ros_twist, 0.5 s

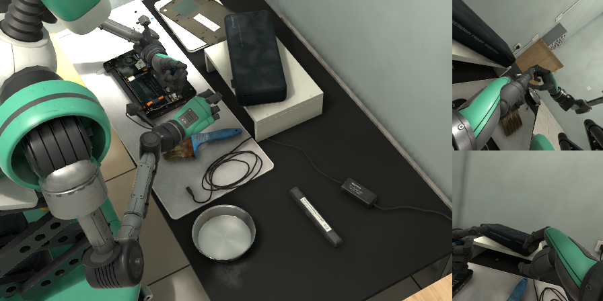R 533 52 146, 57 48 -67, 79 -7 61, 32, tips 15 23 125, 24 70 125, 6 70 125, -10 40 66, -21 39 59. L 473 165 129, -61 -79 3, -80 61 -2, 0, tips 67 -94 80, 23 -42 60, 6 -41 60, -12 -35 47, -29 -43 56. Camera 126 -988 1412, 24 56 -79, 88 -47 -6

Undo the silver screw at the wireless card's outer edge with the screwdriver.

right_twist: {linear: {x: 0.000, y: 0.000, z: 0.000}, angular: {x: 0.00, y: 0.00, z: 0.00}}
right_gripper: {position: 0.032}
right_thumb: {thumb_x: 0.000, thumb_y: 0.000, thumb_z: 0.000}
right_index: {index_x: 0.000, index_y: 0.000, index_z: 0.000}
right_middle: {middle_x: 0.000, middle_y: 0.000, middle_z: 0.000}
right_ring: {ring_x: 0.000, ring_y: 0.000, ring_z: 0.000}
right_little: {little_x: 0.000, little_y: 0.000, little_z: 0.000}
left_twist: {linear: {x: 0.044, y: -0.024, z: -0.001}, angular: {x: 0.01, y: 0.01, z: 0.74}}
left_gripper: {position: 0.000}
left_thumb: {thumb_x: 0.000, thumb_y: 0.000, thumb_z: 0.000}
left_index: {index_x: 0.000, index_y: 0.000, index_z: 0.000}
left_middle: {middle_x: 0.000, middle_y: 0.000, middle_z: 0.000}
left_ring: {ring_x: 0.000, ring_y: 0.000, ring_z: 0.000}
left_little: {little_x: 0.000, little_y: 0.000, little_z: 0.000}
